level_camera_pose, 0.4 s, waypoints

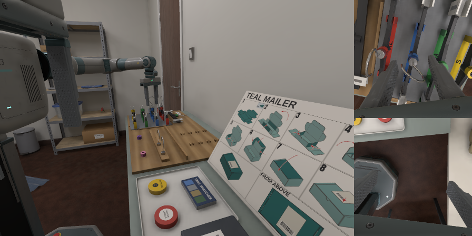R -166 75 188, 0 100 0, 6 0 -100, 128. L -171 225 1101, 1 100 0, -77 0 -63, 56. Base. Camera 352, -1 29 96, 100 3 0
R458519297500600500506500400128 L457556525501600500423500437056 B500500500

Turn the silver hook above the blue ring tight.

L457556525500600500423500436000
